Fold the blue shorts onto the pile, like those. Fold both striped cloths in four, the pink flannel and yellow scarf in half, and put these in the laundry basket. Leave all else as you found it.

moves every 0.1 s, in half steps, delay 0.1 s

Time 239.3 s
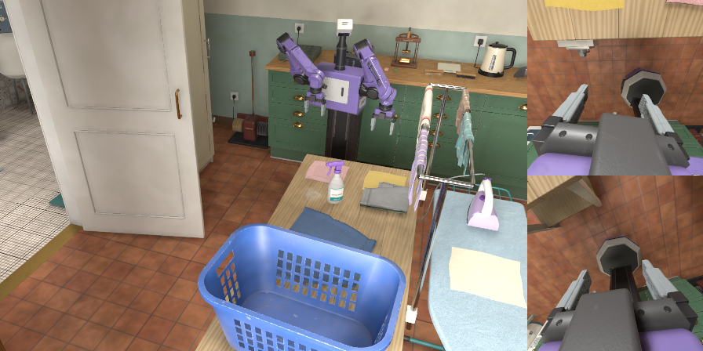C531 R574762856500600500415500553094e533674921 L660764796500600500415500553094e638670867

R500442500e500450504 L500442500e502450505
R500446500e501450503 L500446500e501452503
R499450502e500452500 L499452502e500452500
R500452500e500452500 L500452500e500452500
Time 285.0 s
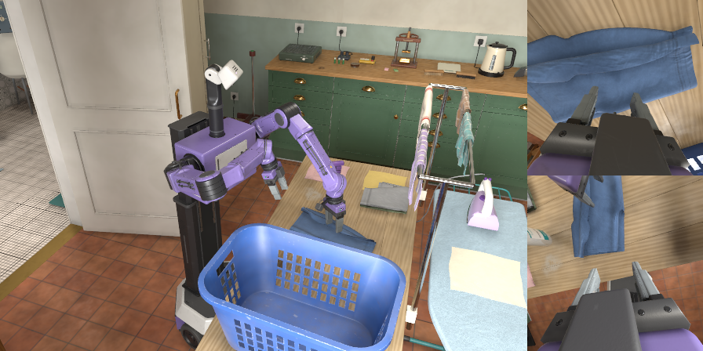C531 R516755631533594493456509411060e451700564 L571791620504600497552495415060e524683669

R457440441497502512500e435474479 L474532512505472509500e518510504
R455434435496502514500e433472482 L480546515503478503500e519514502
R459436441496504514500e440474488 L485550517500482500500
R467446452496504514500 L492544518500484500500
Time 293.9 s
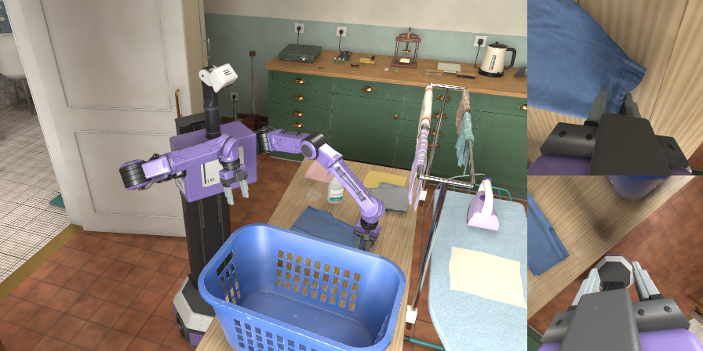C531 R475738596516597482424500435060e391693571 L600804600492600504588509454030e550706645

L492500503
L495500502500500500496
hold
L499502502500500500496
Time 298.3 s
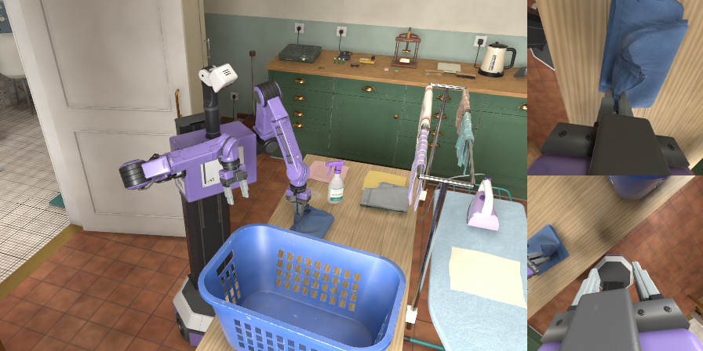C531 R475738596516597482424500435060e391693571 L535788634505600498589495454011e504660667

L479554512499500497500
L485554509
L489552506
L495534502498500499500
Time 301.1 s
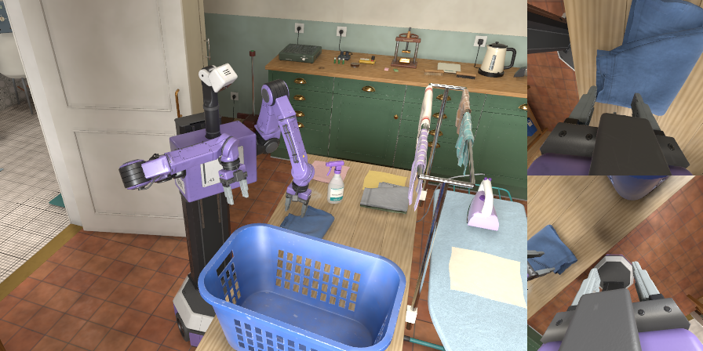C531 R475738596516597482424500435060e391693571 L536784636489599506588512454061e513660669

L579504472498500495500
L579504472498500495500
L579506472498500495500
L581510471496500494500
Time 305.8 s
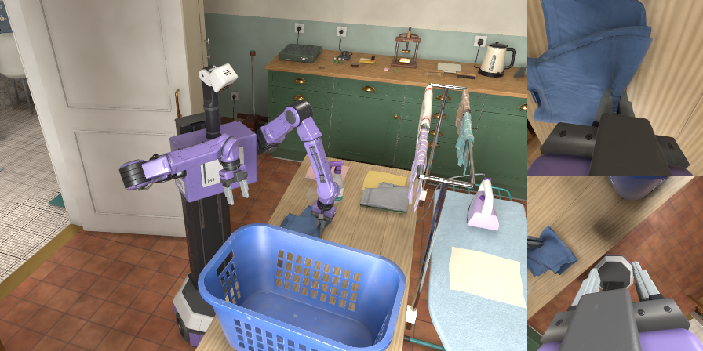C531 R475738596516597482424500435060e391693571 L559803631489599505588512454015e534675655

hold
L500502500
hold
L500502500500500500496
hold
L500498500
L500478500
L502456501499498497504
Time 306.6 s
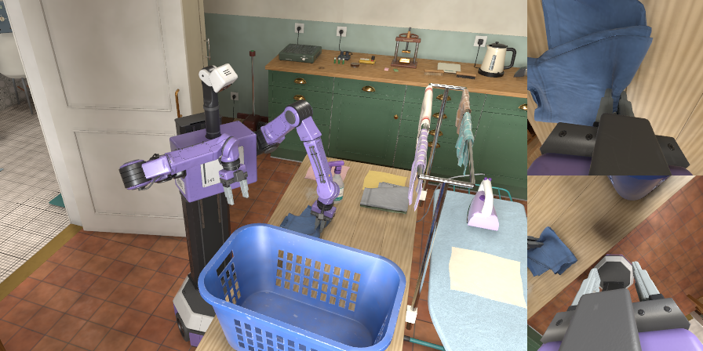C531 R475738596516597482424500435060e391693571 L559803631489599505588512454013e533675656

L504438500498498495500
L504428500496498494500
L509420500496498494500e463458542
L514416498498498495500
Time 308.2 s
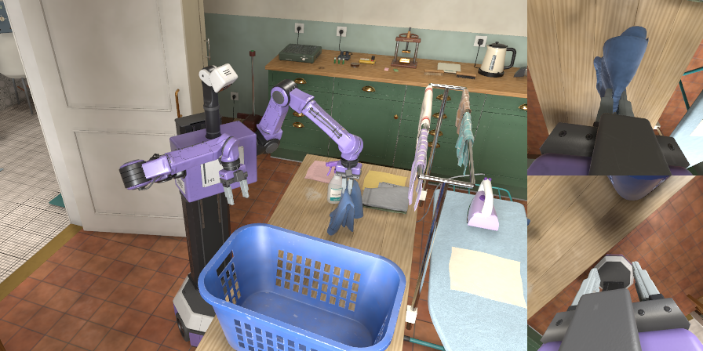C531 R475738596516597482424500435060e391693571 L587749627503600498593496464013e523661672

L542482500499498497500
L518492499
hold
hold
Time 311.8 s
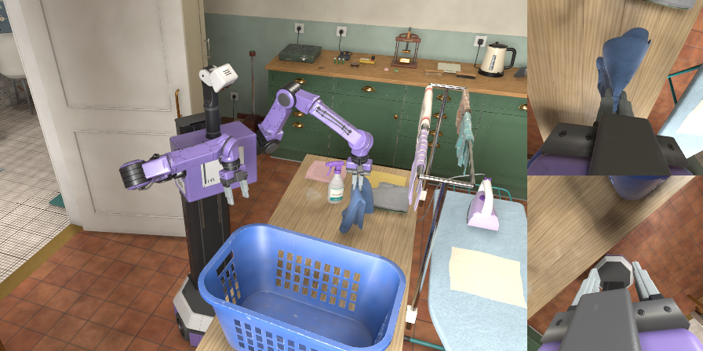C531 R475738596516597482424500435060e391693571 L595747627505600498594495466013e526662671

hold
hold
hold
hold
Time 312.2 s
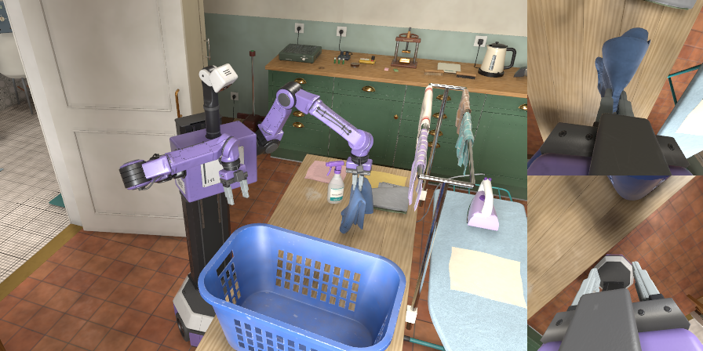C531 R475738596516597482424500435060e391693571 L595747627505600498594495466013e526662671

L502498505
L516496527
L533494553e519496531
L543494570e525496540
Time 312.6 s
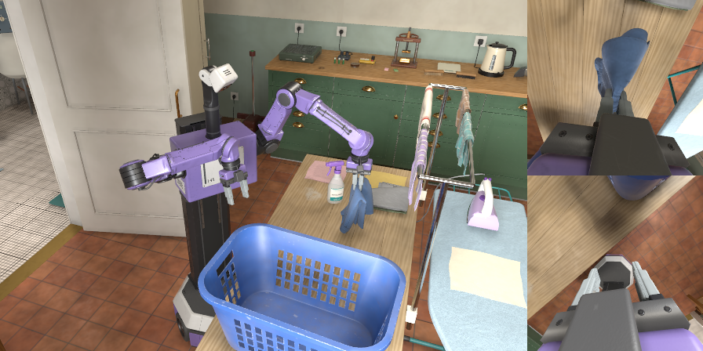C531 R475738596516597482424500435060e391693571 L595747628505600498594495466013e526662672

L544496577
L543496579
L543496579
L539496582
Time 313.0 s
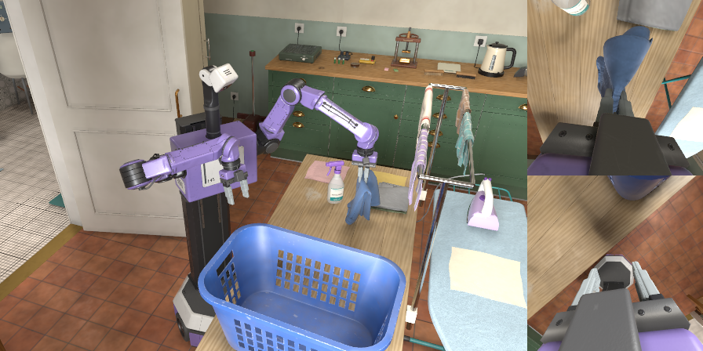C531 R475738596516597482424500435060e391693571 L605746644505600498594495466013e532662681

L538498586e510500516
L536500589e503502495
L536500594e502506481
L535500600e507508481
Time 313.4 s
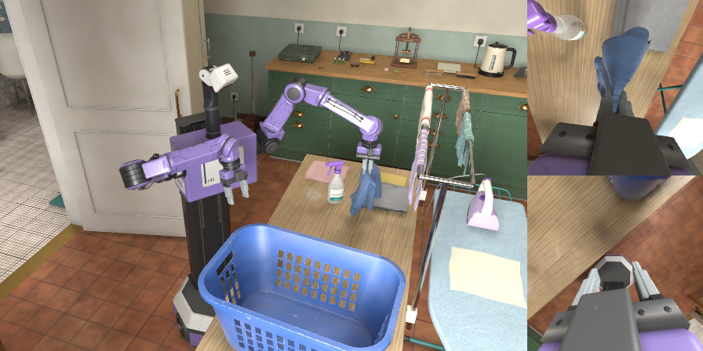C531 R475738596516597482424500435060e391693571 L612746660505600498594495466013e533662682

L534502608e515510487
L534504613e523510502
L532508612e529514509
L528510597e528514515
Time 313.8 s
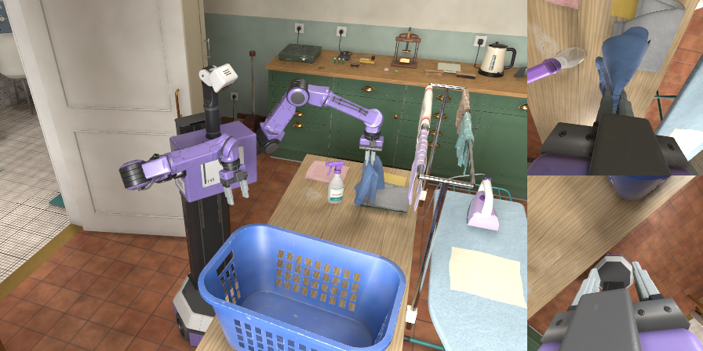C531 R475738596516597482424500435060e391693571 L618746680505600498594495466013e537664682

L520512580e525512518
L514522561e524512511
L508532550e522514499
L505542537e522516495
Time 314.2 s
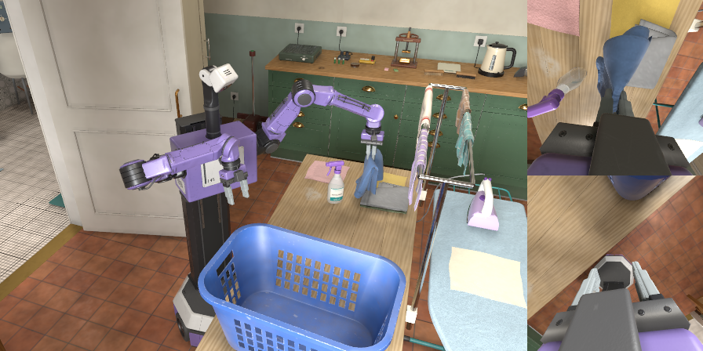C531 R475738596516597482424500435060e391693571 L622750695505600498594495466013e542667684

L503550528
L504552515
L508550506499498497500
L514546498
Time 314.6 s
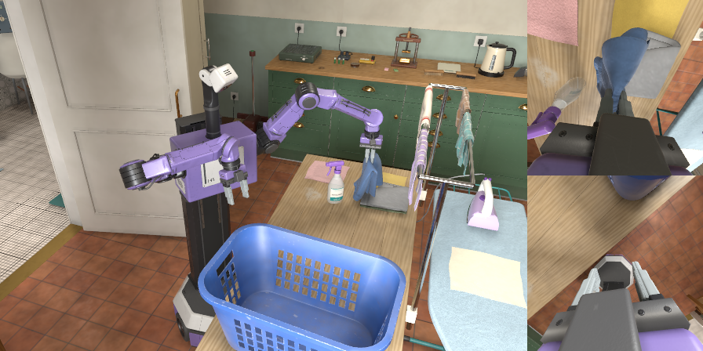C531 R475738596516597482424500435060e391693571 L623759700505600498594495466013e546670684

L519544493499500497500
L525540489500500496500
L529540489500500496500
L534536487498500495500
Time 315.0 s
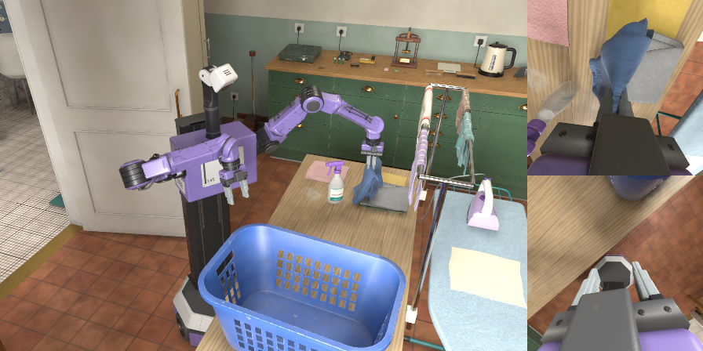C531 R475738596516597482424500435060e391693571 L626767699506600498594493466013e550673684

L534534487
L537530486498500495500
L538530484499500493500
L540530485497500492500
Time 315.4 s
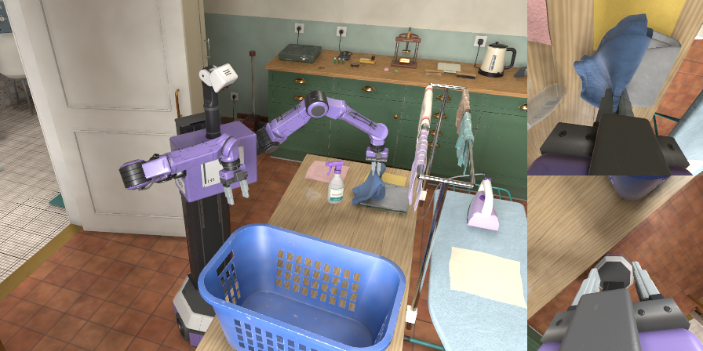C531 R475738596516597482424500435060e391693571 L634774696509600497594490466013e557680684

L540530485497500492500
L540530485497500492500e525528514
L540528485497500492500e525530514
L542526484497500492500e524534509
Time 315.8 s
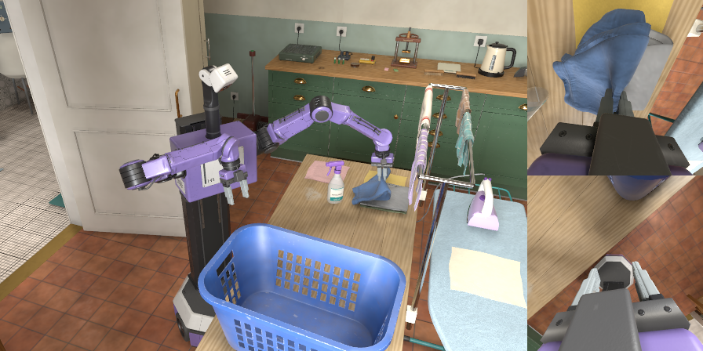C531 R475738596516597482424500435060e391693571 L641780693514599495593485467013e562685686

L542524484497500492500e522536504
L529516489e514524502
Le506510501
hold
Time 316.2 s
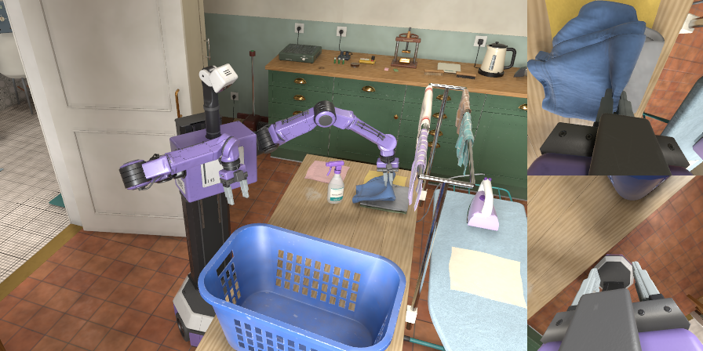C531 R475738596516597482424500435060e391693571 L648784691517598494593482467013e565690687

hold
hold
hold
hold
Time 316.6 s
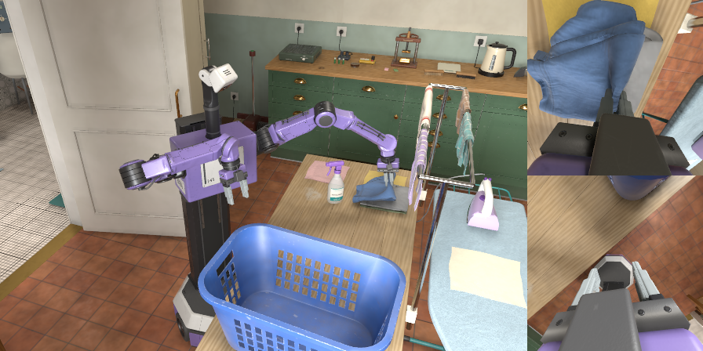C531 R475738596516597482424500435060e391693571 L648784691518598494592481467013e565690686

L511506494497500497500
L526512488496500494500
L539520483496500489500
L546526477495500487500
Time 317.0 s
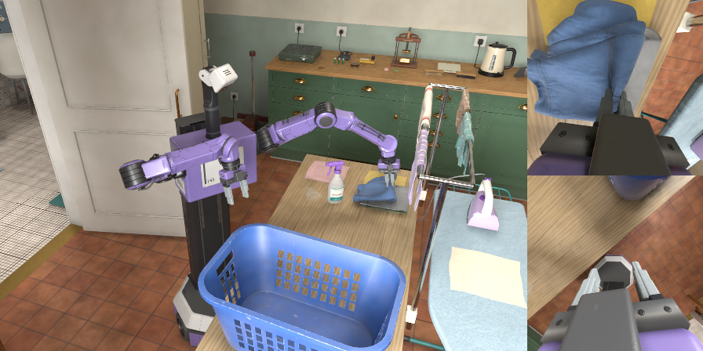C531 R475738596516597482424500435060e391693571 L651785689520598492592479467013e566694687

L548530476495500487500
L546530477495500487500
L540528481497500488500
L532522484498502490500
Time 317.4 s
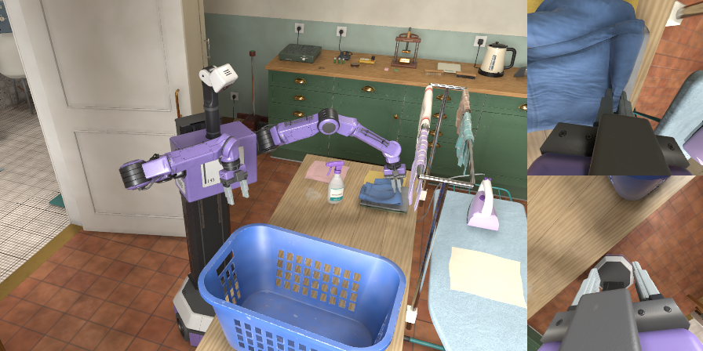C531 R475738596516597482424500435060e391693571 L660791685527596490590471468013e570702687

L518514489
L509506495497500497500
hold
L500500500
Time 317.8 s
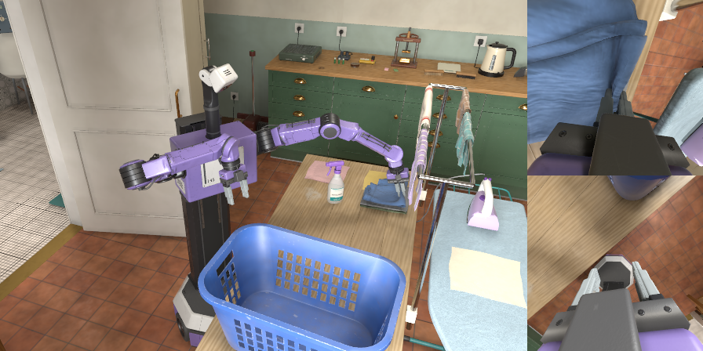C531 R475738596516597482424500435060e391693571 L663793683531595489589467468013e571704687

hold
L500500500500500500490
L508500497
L513500495501500498513
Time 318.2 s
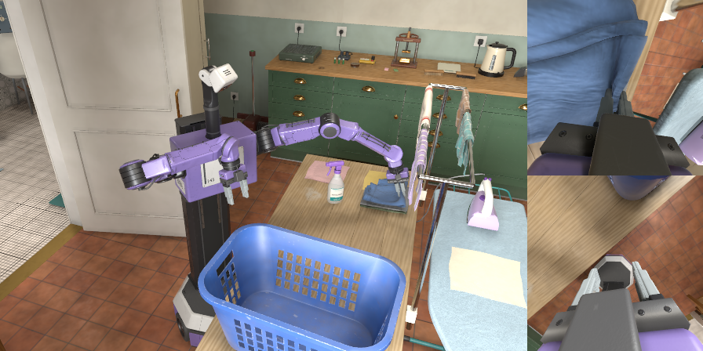C531 R475738596516597482424500435060e391693571 L663793683531594488589467468012e571704687

L516500494
L514500493499500497516
L511500496
L507500499499500497513
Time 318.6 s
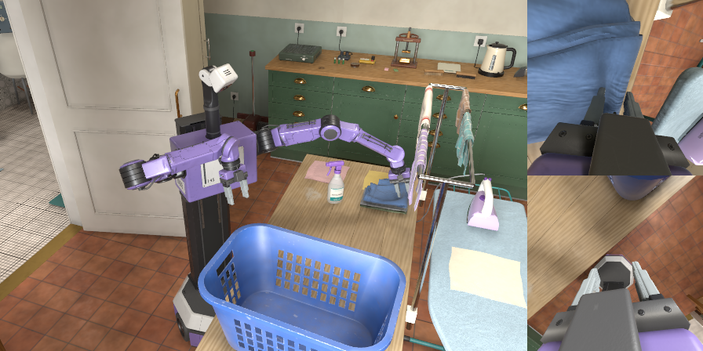C531 R475738596516597482424500435060e391693571 L666793682532594488589466468037e572707687

L508498497
L507498499499500497504
L503486499497500497500
L500474500498500495500
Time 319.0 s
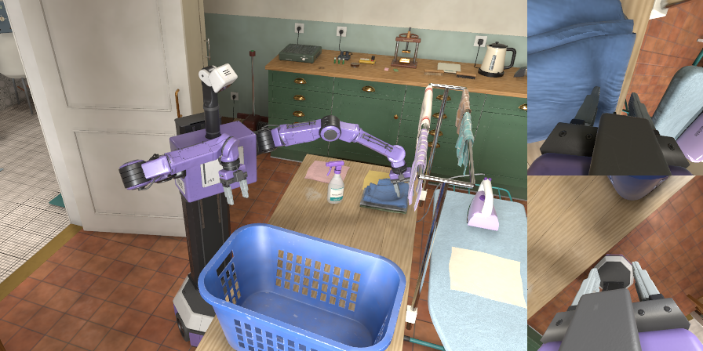C531 R475738596516597482424500435060e391693571 L667792682533594488588465468054e572706687

L498476499e493472515
L498486499e497482530
Le501492540
Le500498542
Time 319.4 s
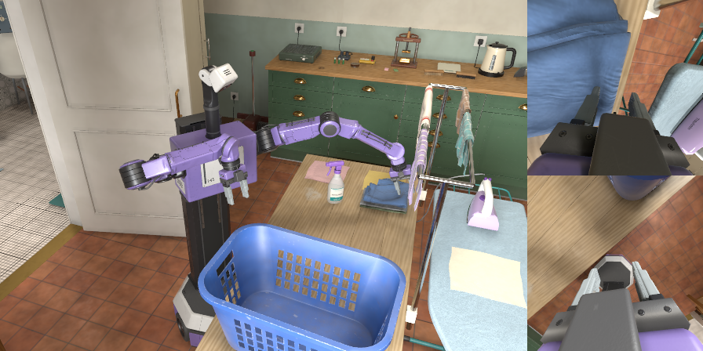C531 R475738596516597482424500435060e391693571 L666788682535593487587463468054e571702691

Le502502543
Le503506541
Le500506542
Le500510542
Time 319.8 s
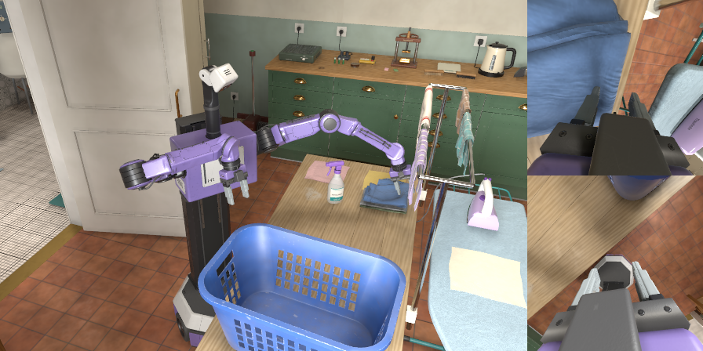C531 R475738596516597482424500435060e391693571 L667789682535593487587463469054e571703699

Le499512541
Le499516541
Le500520542
Le499522539
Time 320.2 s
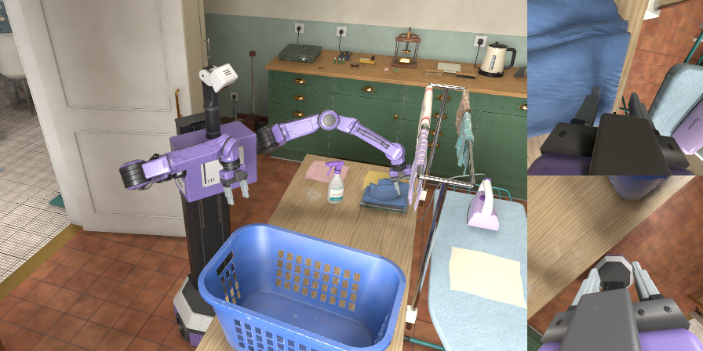C531 R475738596516597482424500435060e391693571 L667789682535593487587463469054e571705705

Le499528541
Le500532538
Le498534537
Le498536532
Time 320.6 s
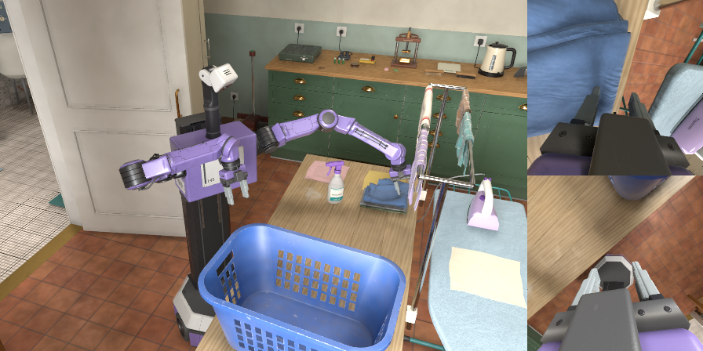C531 R475738596516597482424500435060e391693571 L667788682535593487587463469054e571712714

Le497538530
Le496540527
Le496538522
hold
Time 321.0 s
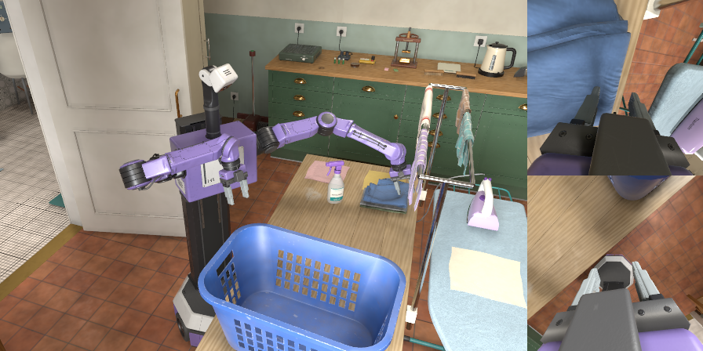C531 R475738596516597482424500435060e391693571 L667788682535593487587463468054e571719719

Le499526513
L500498500500500500503
L497478501500504496500
L494452499502508492500
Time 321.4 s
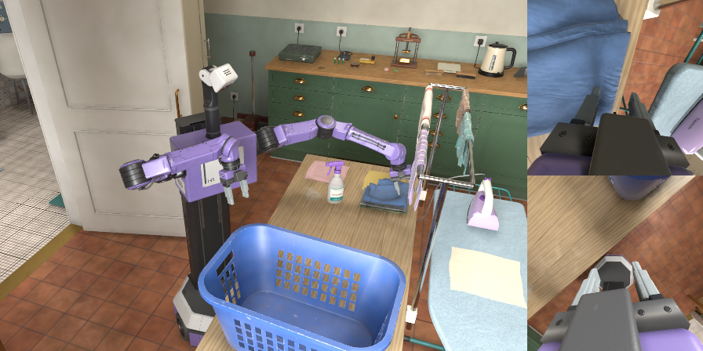C531 R475738596516597482424500435060e391693571 L667788682535593488587463468057e571723721

L481432498506518487500
L469422501512526484500e471562557
L455416501514532480500e468566556
L446408508516532479500e464564549
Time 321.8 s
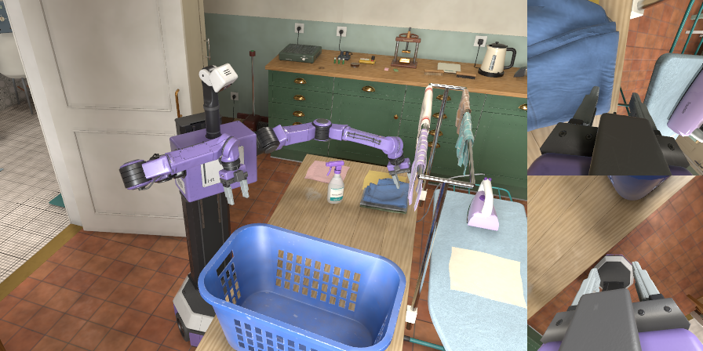C531 R475738596516597482424500435060e391693571 L663776682542590486579457456057e566733732

L438406511515532481500e466558540
L433404511515534481500
L437410508516534479500
L440414505518534480500
